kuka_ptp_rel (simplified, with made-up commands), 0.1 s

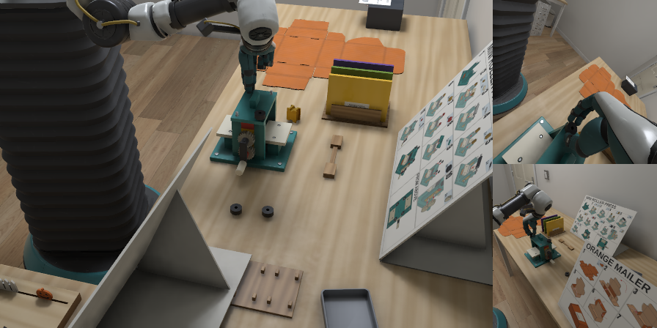R joints 42 21 68 56 -112 -83, 520 -297 137, -1 0 -100, -1 100 0, 19, tips 17 29 124, 24 62 125, 6 64 124, -9 42 56, -22 42 51. Torso joints 428. Base. Camera 522 -1348 720, -1 79 -61, 100 0 -1

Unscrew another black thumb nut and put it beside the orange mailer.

GRIP(26.1)
